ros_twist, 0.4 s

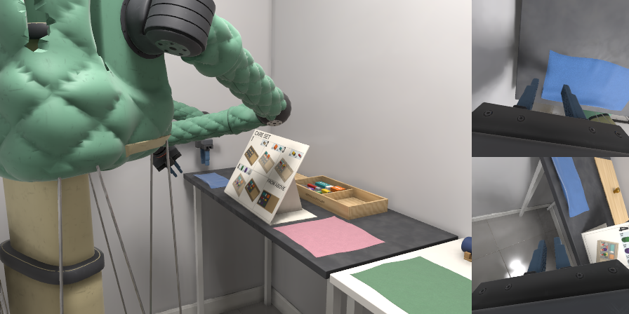R 613 290 108, 64 0 -76, 66 -52 55, 16. L 959 426 65, -2 -3 -100, -49 -87 3, 44. Base. Camera -619 -877 537, 80 56 -21, 58 -82 -1

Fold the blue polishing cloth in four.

right_twist: {linear: {x: 0.000, y: 0.000, z: 0.000}, angular: {x: 0.00, y: 0.00, z: 0.00}}
right_gripper: {position: 0.016}
left_twist: {linear: {x: -0.006, y: 0.002, z: -0.108}, angular: {x: 0.00, y: 0.00, z: 0.00}}
left_gripper: {position: 0.044}
cmd_vel: {linear: {x: 0.000, y: 0.000}, angular: {z: 0.000}}
